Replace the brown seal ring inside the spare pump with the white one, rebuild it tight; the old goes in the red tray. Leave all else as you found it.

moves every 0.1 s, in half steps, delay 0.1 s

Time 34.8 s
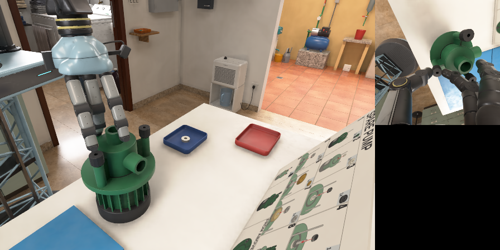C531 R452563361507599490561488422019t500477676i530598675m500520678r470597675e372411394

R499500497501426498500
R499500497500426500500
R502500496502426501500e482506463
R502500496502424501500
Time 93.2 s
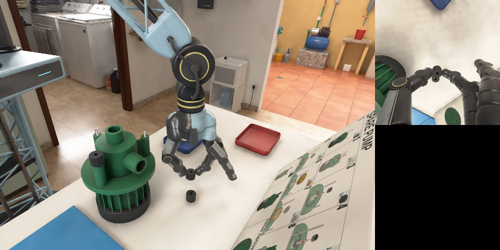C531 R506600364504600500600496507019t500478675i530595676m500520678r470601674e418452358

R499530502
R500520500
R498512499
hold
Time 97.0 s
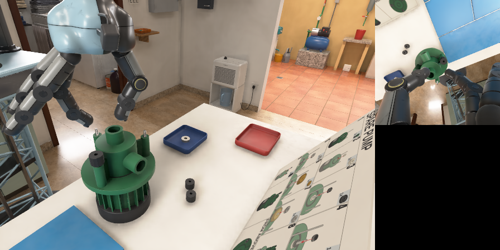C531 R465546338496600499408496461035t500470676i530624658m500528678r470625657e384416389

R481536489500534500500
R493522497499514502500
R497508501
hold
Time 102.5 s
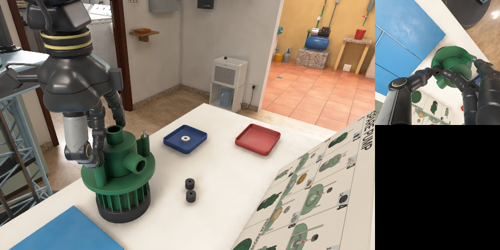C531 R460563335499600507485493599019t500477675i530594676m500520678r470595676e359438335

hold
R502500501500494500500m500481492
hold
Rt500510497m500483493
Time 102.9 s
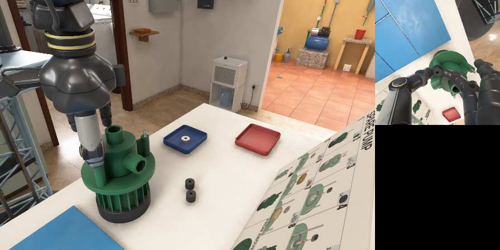C531 R461563335497600507463493593019t500478675i530594676m500520678r470595676e358443330

Rt500504499m500492498
Rt500499500m500500501
R500500500500504500500m500501500
Rt500499500
R500498500500530500500m500500499
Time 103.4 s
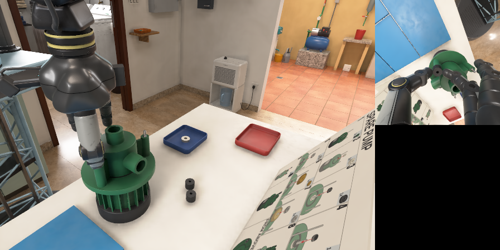C531 R461562334497600507464492593023t500476676i530594676m500522679r470595676e358443330

R500494500500566500500t500498500m500501500
R499494502500590500500t500497500m500502500
R499496502500598500500t500498500i500506497m500503500r500505498
R500498500500598500500t500498500i500516491r500517491
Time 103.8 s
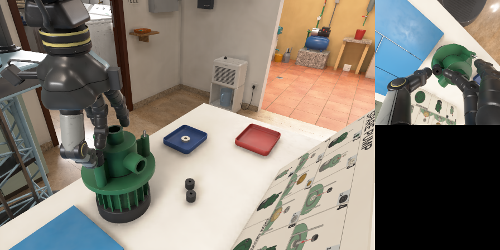C531 R461562335501600507512492599026t500474676i530594676m500523678r470595676e359437336

R500498500500598500500i500520489r500520488e513462552
R499500502500598500500i500520488r500518488
R497500501499598502500i500515489r500514490
R499498502498596504500i500510492r500509493
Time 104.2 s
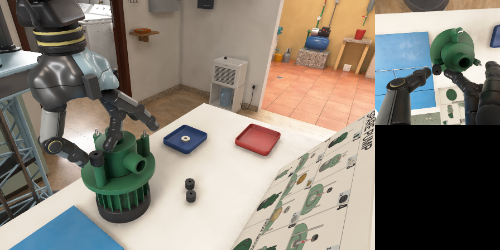C531 R461562334505600505574492567029t500473676i530616664m500525678r470616664e362429347

R501498503498594504500r500506495
R500500500498592504500i500503497e529478547
R500500500498592504500
R500500500498592504500i500501499
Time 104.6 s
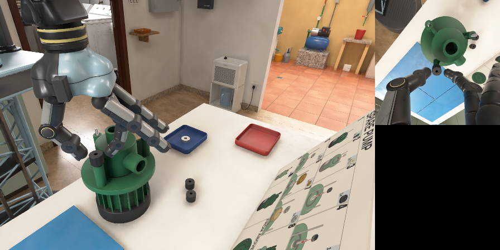C531 R461562334505600501600495504029t500473676i530623658m500525678r470624658e368423359

R501500503499594502500r500501499
R500498500500594500500i500503497e519490535
R498498499500592500500i500503497
R498500499500592500500i500503497
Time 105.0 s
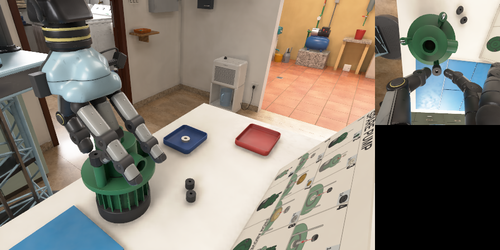C531 R461562334504600498580496440029t500473676i530622660m500525678r470625657e374420368

R502500501497592501500i500505496
R500500500497592501500
R500498500500594500500i500503497e519496525
R500500500500594500500
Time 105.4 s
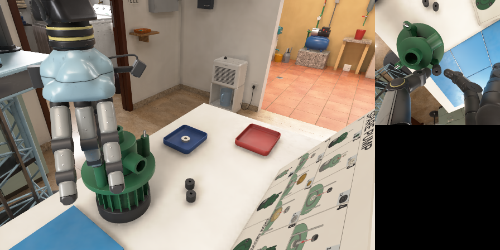C531 R461562334501600496525496403029t500473676i530625657m500525678r470625657e379419375

R500500500499592502500
R500500500499592502500
R500498500497592501500e518500519
R498500499498594499500
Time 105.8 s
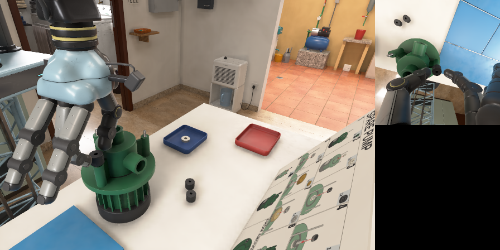C531 R461562334498600497458496409029t500473676i530625656m500525678r470625657e383419379

R500500500500594500500
R502500501500592500500
R502504501499594502500
R499508502499594502500
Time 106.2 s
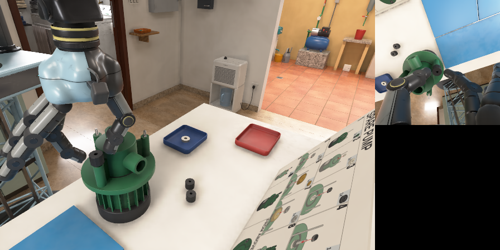C531 R461562334497600498410496456029t500473676i530625656m500525678r470625657e387419383

R500506500499564502500
R498502499500526500500
hold
hold
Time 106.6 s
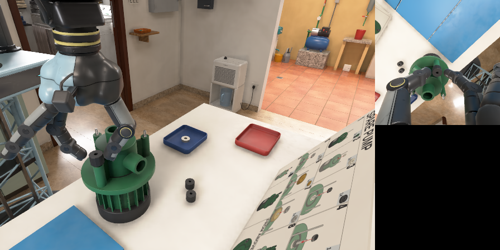C531 R460563334496600500400496493029t500473676i530625656m500525678r470625657e391419385

Rm500499500
Rt500504500m500495500
R500500500
Rt500504500m500495500
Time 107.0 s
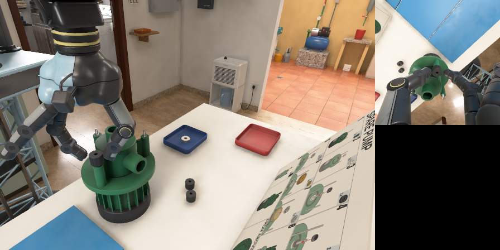C531 R460563335496600500400496493026t500474676i530625656m500523678r470625657e390419385

Rt500504500m500494500
Rt500499500m500498500
Rt500503499i500498502m500493498r500498502
Rt500508497i500493506m500487494r500494505
R500500500500498500500t500513496m500481492r500493506
R500500500500468500500i500492506r500492506e492500489
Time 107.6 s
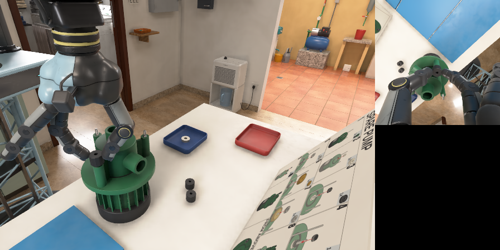C531 R461563335496600500400496493020t500476676i530623658m500519678r470623658e390419385

R500500500500430500500t500512496i500492506m500482493r500492506
R500500500500410500500i500492506r500492506
R500500500500406500500i500492505r500492505
R500500500500406500500i500492505r500492505
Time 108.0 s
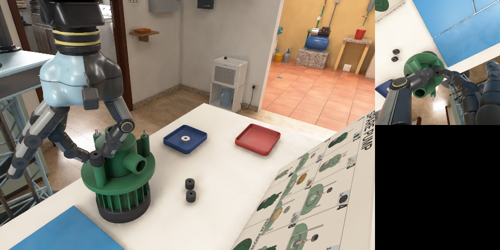C531 R461563335496600498412496453018t500477675i530613666m500519678r470613666e388419383

R500500500500406500500i500492505r500492505e475498477
R500500500501406498500i500492505r500492505
R498500499501406498500i500492505r500492505
R500500500500408500500i500493504r500492504
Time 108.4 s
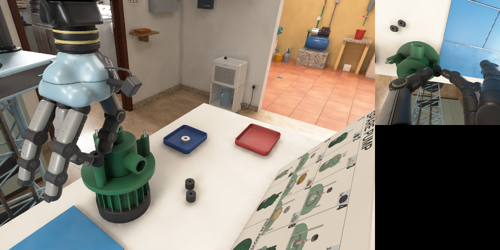C531 R461563335499600496461496408018t500478675i530604672m500519678r470604672e384419379

R500500500500408500500
R501500498502406501500
R500500500502406501500i500499500r500498501e476504467
R501500498500408500500
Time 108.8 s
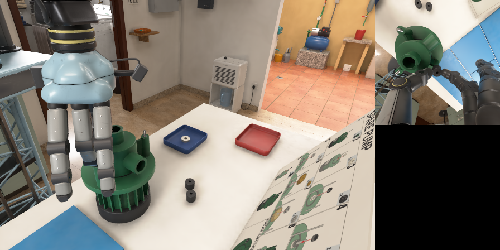C531 R461563335501600496528496404018t500478675i530597676m500519678r470596676e380419375

R499500497501408498500
R500500500503406499500i500498501
R501500498502406501500e475512460
R501500498500408500500
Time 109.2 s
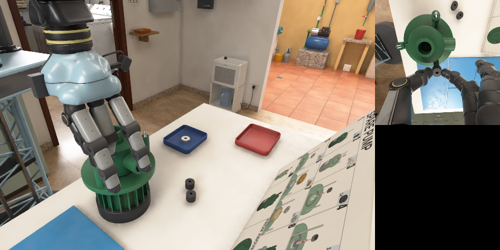C531 R461563335504600498582496443018t500477675i530597676m500518678r470595676e374420368

R501500498501408498500
R501500498501406498500
R501500498502406496500e466520449
R501500498503406495500
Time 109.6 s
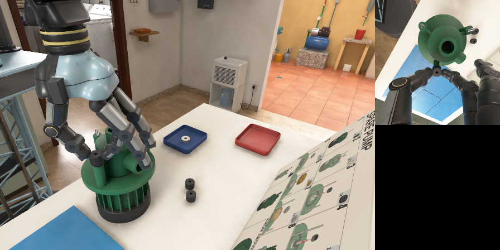C531 R461563335505600501600495508018t500477676i530595677m500518678r470595676e369423360

R501500498503406495500
R501500498502404496500
R501500498503402499500e477540436
R503500499502402501500
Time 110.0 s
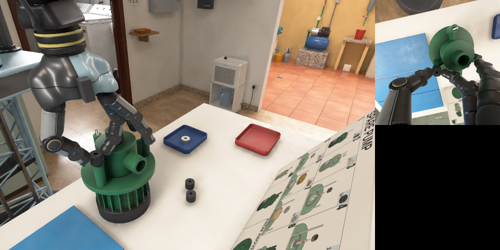C531 R461562335506600505571492570018t500477675i530595677m500518678r470595676e363428349

R503500499500402500500e487546439
R503500499500402500500
R503500499500402500500
R503500499500406500500
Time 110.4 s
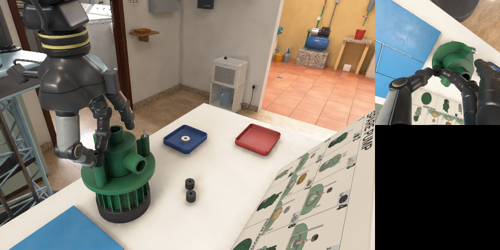C531 R460562335500600508508492599018t500478675i530595677m500519678r470595676e359437336

R502500501500438500500
hold
hold
hold
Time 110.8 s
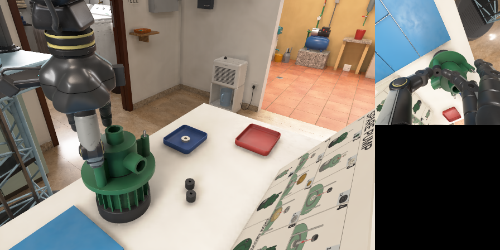C531 R461562335497600507463492593018t500478675i530595677m500519678r470595676e358443330

Rt500506498m500489496
Rt500501500m500499500
Rt500499500m500501500
R502500501500508500500e499502497
R500496500500540500500t500499500m500500499
R500494500500574500500t500499500m500500499
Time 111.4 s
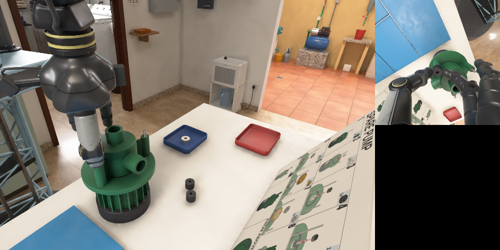C531 R461562335497600507466493594021t500477676i530595677m500521679r470595676e358443330

R499494502500594500500t500495500m500503500
R499498502500598500500t500496500m500504500
R498498499500598500500t500496499m500503500e511460552
R498498499500598500500t500499500i500512493m500502500r500512493
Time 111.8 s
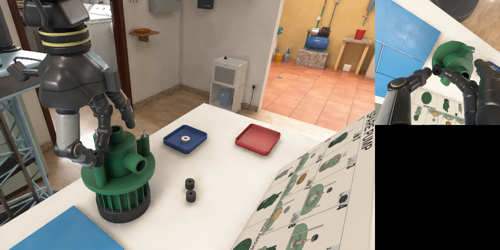C531 R461562335502600507526492596027t500473676i530595677m500524678r470595676e360435339

R499500502500598500500i500517491r500517491
R499500502499596502500i500519489r500517490
R501498503498594504500i500517488r500516489
R500498500497594505500i500512491r500513490e528474553
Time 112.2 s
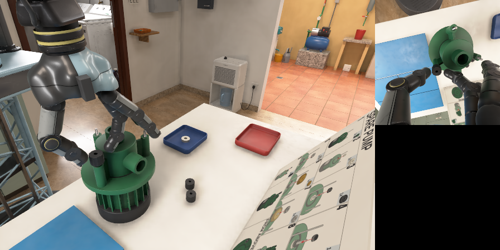C531 R461562335506600505583493556030t500472676i530610668m500525678r470610668e364427351

R500498500498594504500i500509492r500511492
R500500500498592504500i500505495r500506495
R500500500499592502500i500502498
R501500503499592502500i500503497r500501499
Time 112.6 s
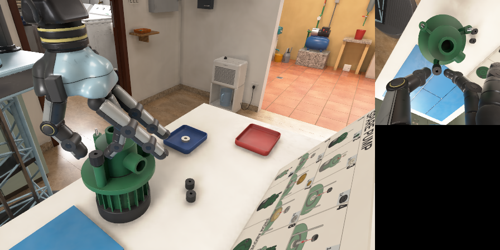C531 R461561334504600500599496491030t500472676i530621660m500525678r470624658e370422362

R499498502500592500500i500503497r500503497e521488536
R500498500498592499500i500505496
R498500499497594501500
R500500500499594502500i500505496e522496528
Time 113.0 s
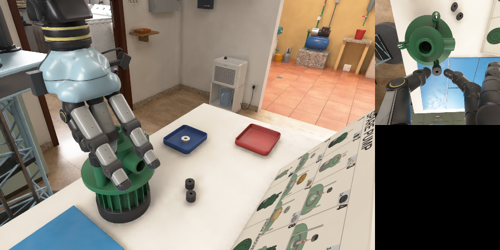C531 R461561334503600498572496430030t500472676i530619662m500525678r470622659e375419370

R500500500500592500500i500504496
R501500498498592499500i500502498
R500500500498592499500
R501500503499592502500
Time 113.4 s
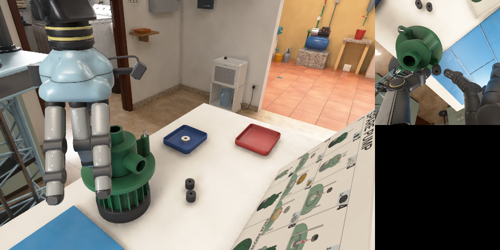C531 R461562334501600496512496401030t500472676i530624657m500525678r470622659e380419376

R500500500499592502500e518500517
R500500500500592500500
R500500500500594500500
R500498500500594500500
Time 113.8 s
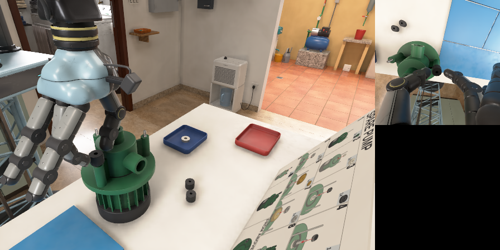C531 R461562334498600497447496415030t500472676i530625657m500525678r470622659e384419380

R500500500499592502500
R500504500499594502500
R499508502497588501500
R500506500497554501500e509502504
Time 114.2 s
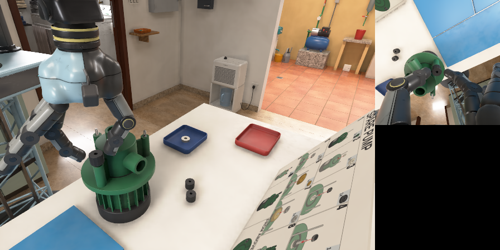C531 R461562334496600499405496469030t500472676i530625657m500525678r470622659e389419384

R500502500500518500500
hold
hold
hold
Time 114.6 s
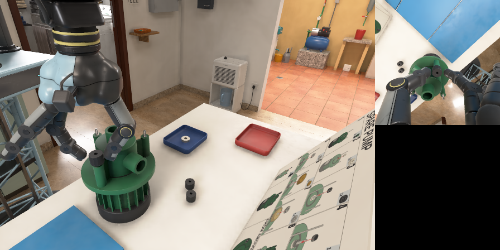C531 R461563334496600500400496492030t500472676i530625657m500525678r470622659e390419384

Rm500499500r500502498
R498500499t500503500m500496500
Rt500505500m500494500
Rr500503497
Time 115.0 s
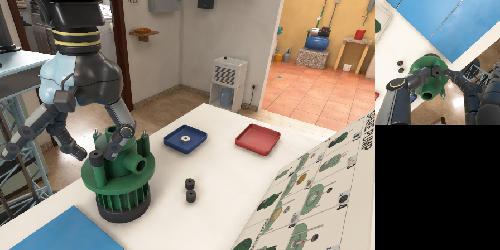C531 R461563334496600500400496492028t500473676i530625657m500524678r470621660e390419384

Rt500505500m500494500
Rt500502499m500495498
Rt500507497i500495505m500488495r500501499
Rt500511496i500493506m500482492r500497503
Rt500512495i500493506m500481492r500493505
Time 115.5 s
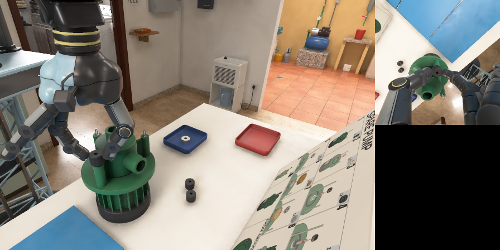C531 R461563335496600500400496492021t500476676i530624658m500520678r470620661e390419384

R500498500500476500500t500512496i500492506r500492506
R500498500500436500500i500492506r500492506
R500498500500410500500i500492506r500492505
R500498500500402500500i500492505
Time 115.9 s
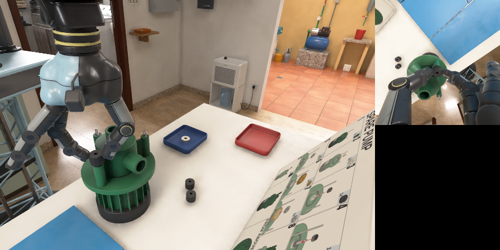C531 R461563335496600499404496472019t500477675i530614665m500519678r470612667e389419383

R500498500500404500500i500492505r500497502
R500498500500406500500i500494504r500495503
R500498500500406500500i500493504r500494503e476498476
R500498500503406499500i500495503r500497502
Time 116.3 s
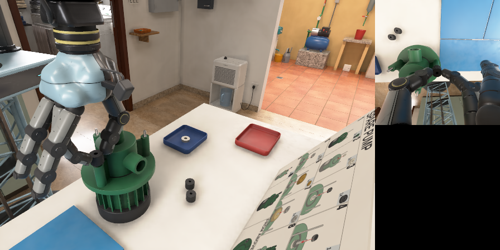C531 R461563335498600496445495416019t500477675i530605672m500519678r470606671e385419380

R498498499503408499500i500498501r500497501
R500498500500408500500i500498501r500497501
R500498500500406500500t500512496m500482493r500498501
R500500500500406500500r500497501
